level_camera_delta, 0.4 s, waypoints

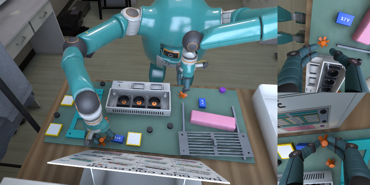R -165 687 354, 0 100 0, -99 0 17, 19, tips 0 -18 145, 12 18 146, -12 17 146. L 174 644 583, 0 100 1, 4 1 -100, 30, tips 0 24 145, 12 -23 146, -12 -23 146. Base. Camera 1519, -3 76 65, 100 3 0

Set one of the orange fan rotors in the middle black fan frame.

R500502500500500500501t500500500i500501501m500501501 L506515501500500500501t500500500i500500500m500500500 B500500500
